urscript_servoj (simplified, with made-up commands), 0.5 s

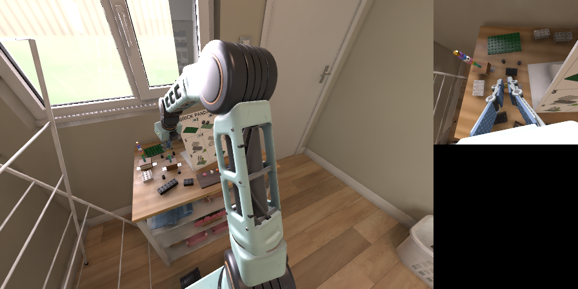R joints 11 22 20 100 -2 33 -13, 627 90 146, 42 16 -89, 35 -94 0, 12. Torso joints 146. Base. Camera -1 99 597, 72 -33 -60, -42 -91 0
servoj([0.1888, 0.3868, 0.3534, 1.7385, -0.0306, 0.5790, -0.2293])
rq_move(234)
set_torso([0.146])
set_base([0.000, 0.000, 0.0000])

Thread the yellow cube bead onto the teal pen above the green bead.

servoj([0.1829, 0.4177, 0.3453, 1.7695, -0.0392, 0.5178, -0.2288])
rq_move(209)
